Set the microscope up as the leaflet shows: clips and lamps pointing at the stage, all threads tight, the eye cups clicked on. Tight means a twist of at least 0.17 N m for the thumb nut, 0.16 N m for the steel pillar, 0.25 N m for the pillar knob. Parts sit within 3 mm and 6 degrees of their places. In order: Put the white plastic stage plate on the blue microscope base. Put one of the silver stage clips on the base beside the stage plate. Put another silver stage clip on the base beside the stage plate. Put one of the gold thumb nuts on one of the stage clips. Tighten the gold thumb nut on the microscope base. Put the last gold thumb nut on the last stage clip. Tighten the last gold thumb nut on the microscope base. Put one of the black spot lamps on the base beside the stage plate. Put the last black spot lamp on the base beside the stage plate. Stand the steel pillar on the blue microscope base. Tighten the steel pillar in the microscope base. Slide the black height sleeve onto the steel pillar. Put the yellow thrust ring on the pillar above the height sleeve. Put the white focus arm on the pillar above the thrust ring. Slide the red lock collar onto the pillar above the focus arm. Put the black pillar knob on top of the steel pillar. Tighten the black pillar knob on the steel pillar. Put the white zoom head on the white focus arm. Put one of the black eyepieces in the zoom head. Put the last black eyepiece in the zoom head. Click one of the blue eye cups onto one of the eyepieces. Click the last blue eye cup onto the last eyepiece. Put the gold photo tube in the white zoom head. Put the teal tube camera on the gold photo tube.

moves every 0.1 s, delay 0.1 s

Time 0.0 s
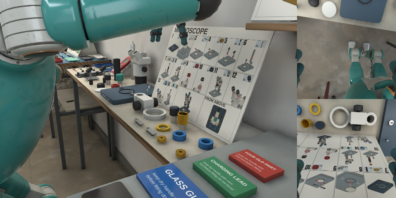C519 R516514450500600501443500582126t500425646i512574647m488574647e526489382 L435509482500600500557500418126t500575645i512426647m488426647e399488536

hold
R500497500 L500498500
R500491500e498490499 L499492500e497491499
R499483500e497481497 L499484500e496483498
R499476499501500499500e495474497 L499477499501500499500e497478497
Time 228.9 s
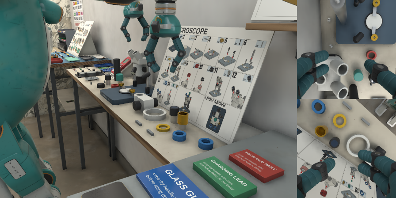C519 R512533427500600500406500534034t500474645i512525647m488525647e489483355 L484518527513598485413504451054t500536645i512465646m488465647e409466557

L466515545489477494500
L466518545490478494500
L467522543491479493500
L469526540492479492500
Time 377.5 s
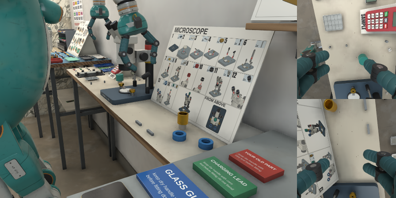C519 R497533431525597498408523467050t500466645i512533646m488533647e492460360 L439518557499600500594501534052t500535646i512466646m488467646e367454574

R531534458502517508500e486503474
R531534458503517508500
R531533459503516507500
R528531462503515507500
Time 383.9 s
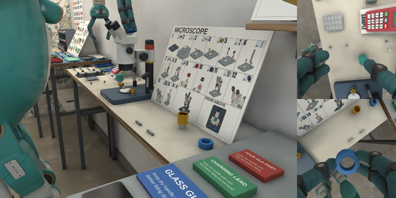C519 R484502447524594474502473404026t500478644i512521646m488521646e494442389 L439519557499600500594501534052t500535646i512466646m488467646e367454574

R468469540496460494500e478460542
R466479542497457493500e479472541
R464490545498455491500e482486541
R464501545499456491500e486496539
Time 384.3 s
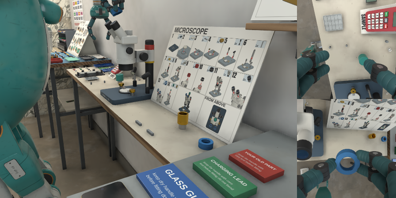C519 R470490465546588491555463425026t500478644i512521646m488521646e486425408 L439519557499600500594501534052t500535646i512466646m488467646e367454574

R467508543500458492500e488500533
R471511537501463493500
R478507527502472495500
R487505517501482497500
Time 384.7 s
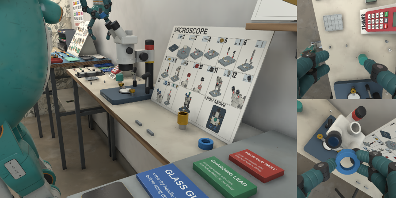C519 R455493483554582521583454468026t500478644i512521646m488521646e479424423 L439518557499600500594501534052t500535646i512466646m488467646e367454574

R494503508500491499500
hold
R500500501501500500500
hold
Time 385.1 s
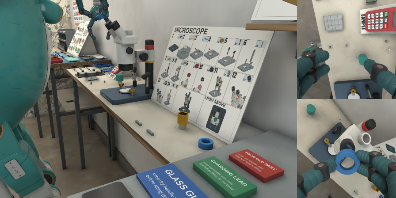C519 R453494487552581528585452478026t500478644i512521646m488521646e479425426 L440518557499600500594501534052t500535646i512466646m488467646e367454574

hold
R504505503501500500500
R508509506502500499500
R509509506
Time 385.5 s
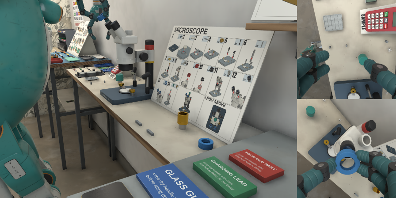C519 R454496488553580529585452477026t500478644i512521646m488521646e479426426 L439518557499600500594501534052t500535646i512466646m488467646e367454574

R507507505501499499500
R504506504i500475490
R502505502
R502505501
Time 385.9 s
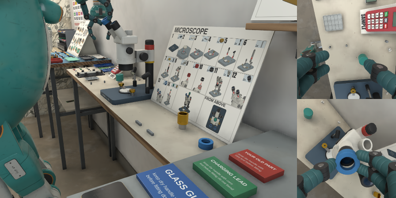C519 R457499490553579531584452477026t500478644i512521646m488521646e480429427 L439518557499600500594501534052t500535646i512466646m488467646e367454574

R503505501
R503505501
R503504501
R503505501
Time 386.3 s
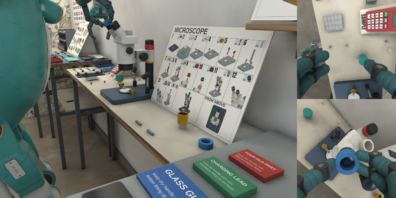C519 R458500491553579531585452477026t500478644i512521646m488521646e481430427 L439518557499600500594500534052t500535646i512466646m488467646e367454574

R504506501
R504506501
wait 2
Rt500528488
hold
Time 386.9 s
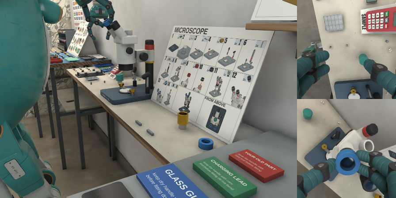C519 R458501491553579531584452477026t500478644i512521646m488521646e481431427 L439519557499600500594501534052t500535646i512466646m488467646e367454573

R502503500
R501500499
R499498499
R498496498
R496494497
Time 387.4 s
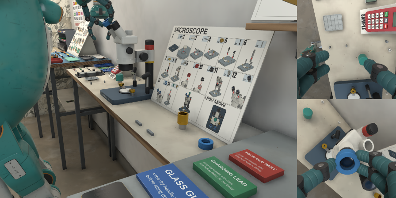C519 R457500490553579531585452477026t500478645i512521646m488521646e481430427 L440519557499600500594501534052t500535646i512466646m488467646e367454574

R496494498
R498496499
hold
hold
